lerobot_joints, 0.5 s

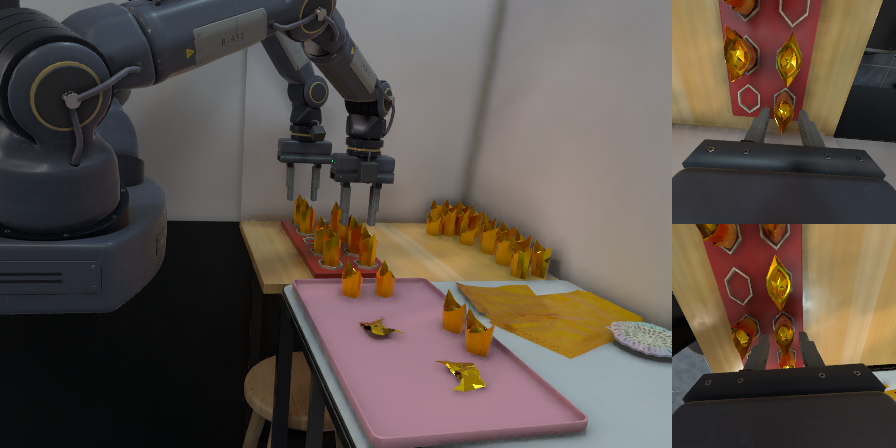R joints -34 79 8 50 -26 66 -40, 525 167 74, 0 0 -100, 100 0 0, 42. L joints 4 40 -28 97 -1 38 67, 458 382 75, 1 0 -100, -100 -1 -1, 42. Torso joints 510. Base. Camera 201 -862 322, 26 94 -24, 97 -25 8
{"right_j1.pos": -33.5, "right_j2.pos": 79.3, "right_j3.pos": 7.5, "right_j4.pos": 49.8, "right_j5.pos": -26.2, "right_j6.pos": 65.6, "right_j7.pos": -40.4, "right_grip.pos": 38, "left_j1.pos": 3.7, "left_j2.pos": 39.8, "left_j3.pos": -27.6, "left_j4.pos": 96.6, "left_j5.pos": -1.4, "left_j6.pos": 37.9, "left_j7.pos": 67.1, "left_grip.pos": 38, "t1.pos": 510.0, "forward.pos": 0.0, "left.pos": 0.0, "turn_left.pos": 0.0}

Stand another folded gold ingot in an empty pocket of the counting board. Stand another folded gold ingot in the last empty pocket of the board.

{"right_j1.pos": -25.7, "right_j2.pos": 64.8, "right_j3.pos": 7.0, "right_j4.pos": 66.4, "right_j5.pos": -27.4, "right_j6.pos": 61.8, "right_j7.pos": -46.3, "right_grip.pos": 38, "left_j1.pos": -13.1, "left_j2.pos": 37.9, "left_j3.pos": -29.6, "left_j4.pos": 100.1, "left_j5.pos": -3.5, "left_j6.pos": 41.7, "left_j7.pos": 79.6, "left_grip.pos": 38, "t1.pos": 509.9, "forward.pos": -0.2, "left.pos": 0.0, "turn_left.pos": 0.0}
